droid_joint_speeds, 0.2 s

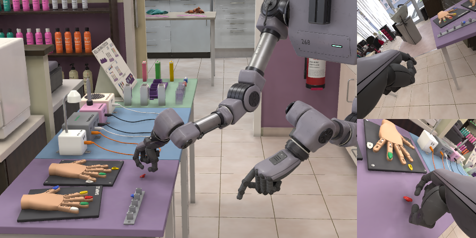R joints 32 -5 52 -42 -86 96, 572 -332 25, 0 -2 -100, 1 -100 2, 10, tips 15 29 109, 22 64 109, 5 44 74, -11 40 66, -27 38 60. L joints 22 1 94 22 -79 -20, 597 212 124, 5 -12 -99, -91 41 -9, 0, tips 27 -83 88, 26 -110 121, 5 -41 64, -11 -37 59, -27 -37 55. Torso joints 498. Base. Camera 1570 1048 739, -61 -73 -30, -76 64 -2

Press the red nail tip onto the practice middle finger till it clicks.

[0.00, 0.00, -0.15, -0.28, 0.15, 0.13, 0.89, 0.000, 0.000, 0.000, 0.000, 0.000, 0.000, 0.000, 0.000, 0.000, 0.000, 0.000, 0.000, 0.000, 0.000, 0.000, 0.00, 0.00, 0.00, 0.00, 0.00, 0.00, 1.00, 0.000, 0.000, 0.000, 0.000, 0.000, 0.000, 0.000, 0.000, 0.000, 0.000, 0.000, 0.000, 0.000, 0.000, 0.000, 0.000, 0.000, 0.000, 0.00]
